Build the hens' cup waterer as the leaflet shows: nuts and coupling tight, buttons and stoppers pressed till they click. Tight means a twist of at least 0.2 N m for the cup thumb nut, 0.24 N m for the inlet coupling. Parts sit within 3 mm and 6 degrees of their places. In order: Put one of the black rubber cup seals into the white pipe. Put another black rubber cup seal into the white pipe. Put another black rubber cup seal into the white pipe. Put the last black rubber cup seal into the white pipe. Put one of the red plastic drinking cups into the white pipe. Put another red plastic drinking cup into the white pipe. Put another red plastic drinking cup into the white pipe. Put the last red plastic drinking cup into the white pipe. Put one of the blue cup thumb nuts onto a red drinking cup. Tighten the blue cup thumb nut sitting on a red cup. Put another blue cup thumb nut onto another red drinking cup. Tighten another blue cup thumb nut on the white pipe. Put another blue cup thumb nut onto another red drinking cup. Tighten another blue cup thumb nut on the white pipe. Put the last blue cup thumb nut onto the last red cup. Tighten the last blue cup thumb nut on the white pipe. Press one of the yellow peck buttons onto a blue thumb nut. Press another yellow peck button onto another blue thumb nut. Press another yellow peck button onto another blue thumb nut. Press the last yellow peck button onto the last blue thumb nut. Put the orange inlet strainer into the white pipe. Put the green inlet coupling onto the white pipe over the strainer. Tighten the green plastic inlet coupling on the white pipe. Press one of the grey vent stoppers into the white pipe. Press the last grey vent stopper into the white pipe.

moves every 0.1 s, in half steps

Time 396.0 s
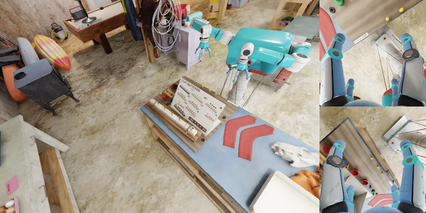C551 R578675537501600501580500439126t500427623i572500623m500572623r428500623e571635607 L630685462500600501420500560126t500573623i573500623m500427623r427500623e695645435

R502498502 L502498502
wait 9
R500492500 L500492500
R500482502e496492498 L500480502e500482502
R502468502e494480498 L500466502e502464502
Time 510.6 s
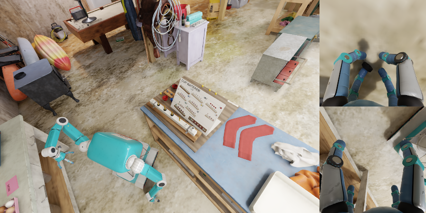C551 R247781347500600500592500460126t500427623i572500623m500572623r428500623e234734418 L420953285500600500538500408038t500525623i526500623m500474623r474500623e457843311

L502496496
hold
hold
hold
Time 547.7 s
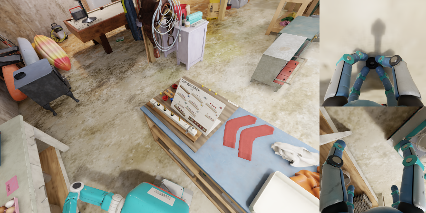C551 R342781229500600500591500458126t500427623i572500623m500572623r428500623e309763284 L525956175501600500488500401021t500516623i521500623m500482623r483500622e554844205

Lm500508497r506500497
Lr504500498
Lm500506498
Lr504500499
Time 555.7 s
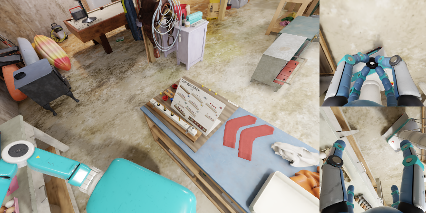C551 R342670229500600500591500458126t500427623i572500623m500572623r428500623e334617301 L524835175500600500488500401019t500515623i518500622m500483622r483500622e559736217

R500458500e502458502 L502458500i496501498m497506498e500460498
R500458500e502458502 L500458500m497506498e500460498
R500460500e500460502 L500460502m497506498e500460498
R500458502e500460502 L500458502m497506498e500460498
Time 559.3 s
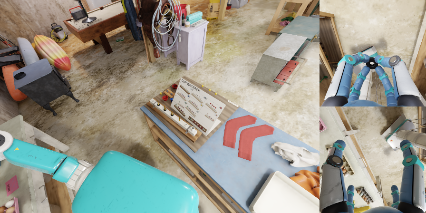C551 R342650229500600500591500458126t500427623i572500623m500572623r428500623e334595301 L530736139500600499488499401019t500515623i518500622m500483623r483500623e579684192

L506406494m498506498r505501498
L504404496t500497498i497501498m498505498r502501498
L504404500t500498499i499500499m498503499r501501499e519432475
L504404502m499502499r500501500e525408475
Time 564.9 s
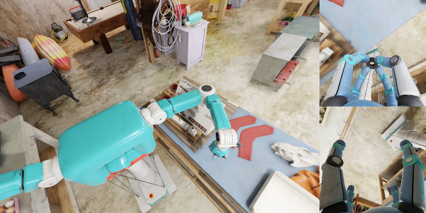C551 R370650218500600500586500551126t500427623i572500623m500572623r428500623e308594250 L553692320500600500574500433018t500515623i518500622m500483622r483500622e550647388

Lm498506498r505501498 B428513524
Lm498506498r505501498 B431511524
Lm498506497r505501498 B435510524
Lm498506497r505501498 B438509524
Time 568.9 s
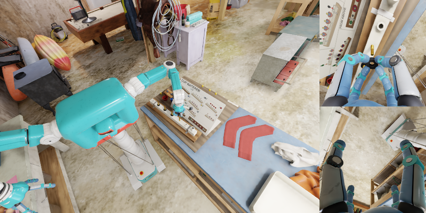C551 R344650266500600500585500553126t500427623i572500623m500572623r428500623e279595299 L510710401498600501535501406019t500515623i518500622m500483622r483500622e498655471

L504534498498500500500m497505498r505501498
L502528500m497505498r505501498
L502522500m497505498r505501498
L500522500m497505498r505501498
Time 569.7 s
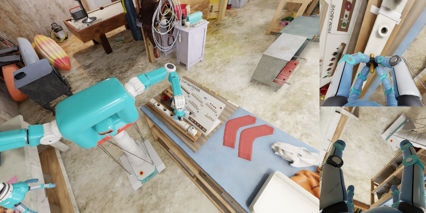C551 R344650266500600500585500553126t500427623i572500623m500572623r428500623e279595299 L511724400498600500535501406019t500515623i518500622m500483622r483500622e498660470

L498530500m497505498r505501498
L500530500m497505498r505501498
L500528500m497506498r505501498
L500518500i497500499m497506497r505501498
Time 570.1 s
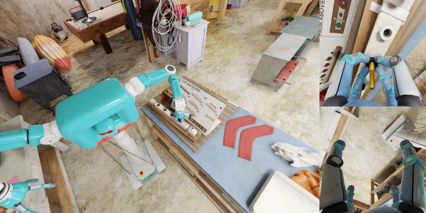C551 R344650266500600500585500553126t500427623i572500623m500572623r428500623e279595299 L511731400498600500535501406020t500515623i518500622m500482623r483500622e497663470

Lm497507497r505501498
Lm498507497r505501498
Lm498507497r505501498
Lt500497499m498506498r504501499
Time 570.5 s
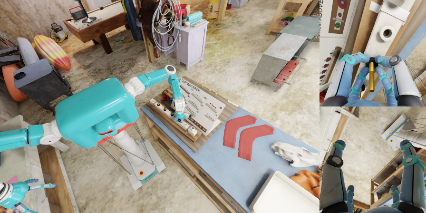C551 R344650266500600500585500553126t500427623i572500623m500572623r428500623e279595299 L511731400499600500535500406020t500515623i518500622m500482623r483500622e497664470

Lt500499499i499500499m499503499r502500499
Lt500501500i501500500m500499500r499500500
L500498502t500502500i502500500m500498500r498500500
Lt500503500i503500500m500497500r497500500
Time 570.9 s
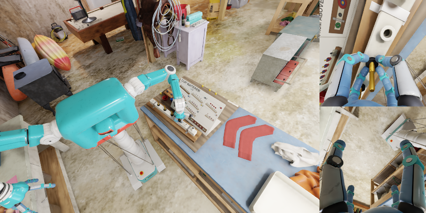C551 R344650266500600500585500553126t500427623i572500623m500572623r428500623e279595299 L511731400498600500535500406023t500517623i519500622m500480623r482500623e497664470

L500482500t500504500i504500500m500496500r496500500
L498460500t500512500i510500501m500490500r490500500
L498436500t500519500i518500501m500482500r482500500
L500418502t500520500i519500501m500482500r481500500
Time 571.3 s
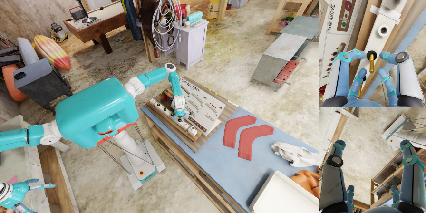C551 R344650266500600500585500553126t500427623i572500623m500572623r428500623e279595299 L511723400499600500535500406042t500527623i528500623m500472623r474500623e498660470

L502420496i513500500
L505436486r492500500
L513462463t500502500
L518488443i501500500
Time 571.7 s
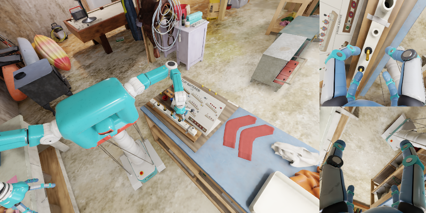C551 R344650266500600500585500553126t500427623i572500623m500572623r428500623e279595299 L513710395499600500535500406068t500541623i540500623m500459623r460500623e502653467

L513496427500500498500e551496432
L505490418e549516424
L493482416e543532420
L483476417
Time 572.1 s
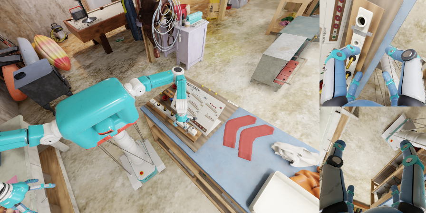C551 R344650266500600500585500553126t500427623i572500623m500572623r428500623e279595299 L513709379499600500535500406068t500541623i540500623m500459623r460500623e513656451

L481476429
L484478447498500498500
L489484470
L496492490
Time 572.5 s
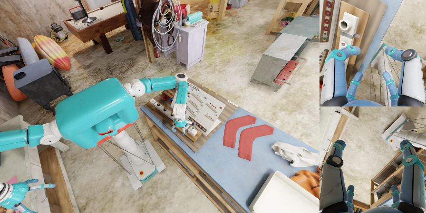C551 R344650266500600500585500553126t500427623i572500623m500572623r428500623e279595299 L510705367500600500535500406068t500541623i540500623m500459623r460500623e517661438

hold
hold
hold
B496500505
B486500519
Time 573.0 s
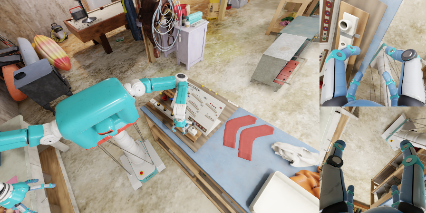C551 R345650266500600500584500554126t500427623i572500623m500572623r428500623e279595299 L510705367500600500535500406068t500541623i540500623m500459623r460500623e516661439

B474499539
R494494510 L494494510 B465499554
B460500562
R502498500 L500498502 B461501566
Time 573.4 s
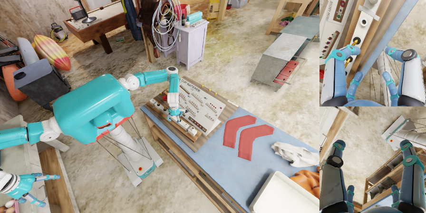C551 R348650274500600500578500563126t500427623i572500623m500572623r428500623e280595299 L501704393500600499545499411068t500541623i540500623m500459623r460500623e500661465

B466501565
B475501554
B487502538
R502500496 L502500496 B494502520
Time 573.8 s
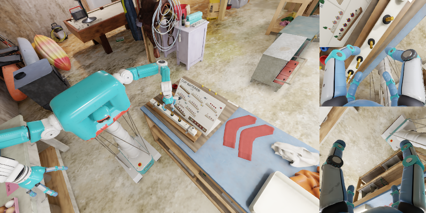C551 R355649281501600500570500572126t500427623i572500623m500572623r428500623e286594297 L492704418501600499556499417068t500541623i540500623m500459623r460500623e483661488

R506500496 L506502494 B494501501
R496498498 L498496496 B492501492
L494494502 B489501483
R494496506 L496496504 B486501476
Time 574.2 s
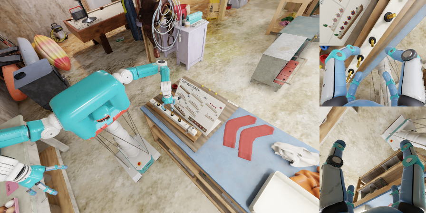C551 R351650283500600500571500570126t500427623i572500623m500572623r428500623e281595301 L491705416500600499554499416068t500541623i540500623m500459623r460500623e483661488

L500498500 B482500471
B479500465
R496498500 B476499460
B473498455
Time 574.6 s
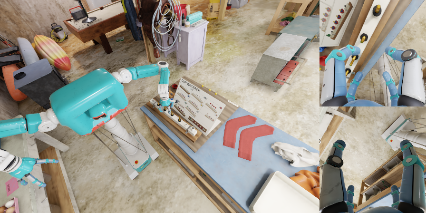C551 R334650292500600500578499563126t500427623i572500623m500572623r428500623e265595317 L486705411500600500546500411068t500541623i540500623m500459623r460500623e485661483

B470497447
L498498500500502500500 B468497438
R498498500 B465497430
B462496424
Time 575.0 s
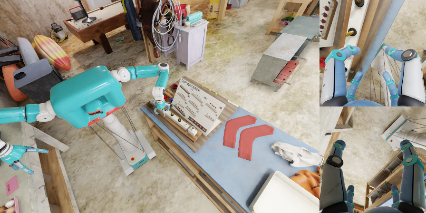C551 R310650308500600500585499552126t500427623i572500623m500572623r428500623e246595342 L477705406500600500532500405068t500541623i540500623m500459623r460500623e486661477

L500498500 B460496415
B459496405
R498498500 B456496397
B454497392
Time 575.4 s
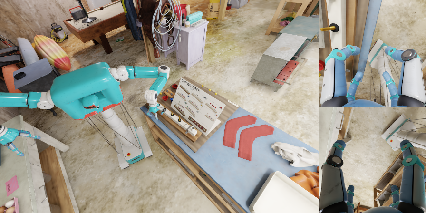C551 R282650334500600500594499535126t500427623i572500623m500572623r428500623e225596380 L465705398500600500514500401068t500541623i540500623m500459623r460500623e487661467

L500496504 B453495391
B453494391
R500500498500502500500 B452494387
B452495385
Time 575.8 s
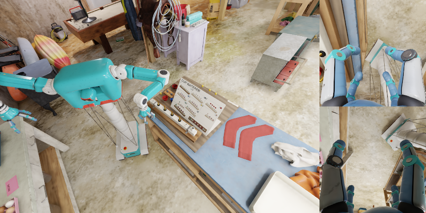C551 R255650373501600500599499512126t500427623i572500623m500572623r428500623e210596430 L448704392500600500491500400068t500541623i540500623m500459623r460500623e485661453

R502496502 B452494383
B451493385
B450493384
L500498500 B450493384
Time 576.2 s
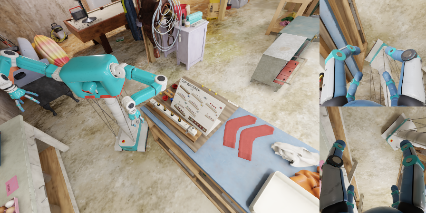C551 R237650418501600500599499486126t500427623i572500623m500572623r428500623e208596485 L429704388500600500466500406068t500541623i540500623m500459623r460500623e480661438

B451492386
B451491387
B451491385
B452491388
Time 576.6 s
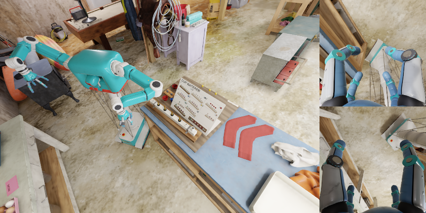C551 R231650464501600500593499462126t500427623i572500623m500572623r428500623e219596536 L409704389500600500444500417068t500541623i540500623m500459623r460500623e472662424

B453489393
B454488395
B455488397
B457487401
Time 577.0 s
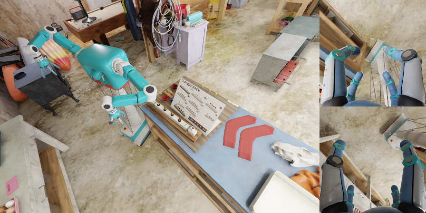C551 R234650501500600499584499445126t500427623i572500623m500572623r428500623e240596579 L395705393500600500429500430068t500541623i540500623m500459623r460500623e461662414

B459486406
B460485409
L500498500 B463485413
B466484419
